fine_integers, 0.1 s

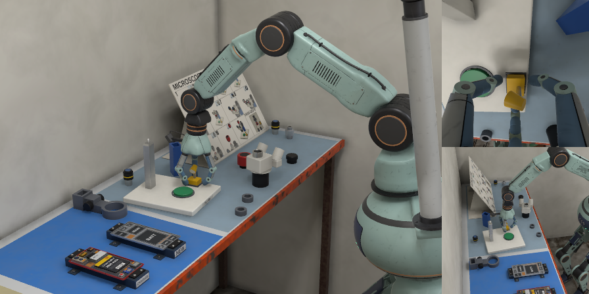R 530 -205 799, 5 1 -100, -71 -71 -4, 49, tips 0 -33 146, 29 17 146, -27 16 145. Base. Camera 105 1735 1683, 16 -92 -37, -99 -17 -1
53014,-20482,79855,-28757,11944,-632,4935,0,-3303,14629,2859,1726,14576,-2735,1582,14548,0,0,0

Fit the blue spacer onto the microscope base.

53020,-20484,81126,-28756,11945,-633,5092,0,-3379,14644,2988,1762,14593,-2882,1676,14654,0,1,0
